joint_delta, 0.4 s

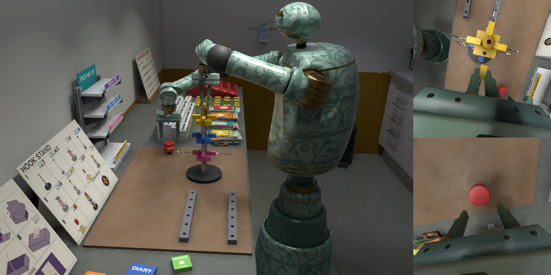R joints 87 22 -102 57 -114 87 -80, 595 -194 893, 0 0 -100, 100 0 0, 66. L joints 114 -3 -98 83 149 -122 35, 418 -32 1104, 1 26 -96, 100 -1 1, 13. Torso joints 358. Base. Camera 327 1412 1549, 5 -92 -38, -100 -6 0

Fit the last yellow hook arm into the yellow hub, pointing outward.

R461446500439495470517500 L496555500561485514499487 B500500500
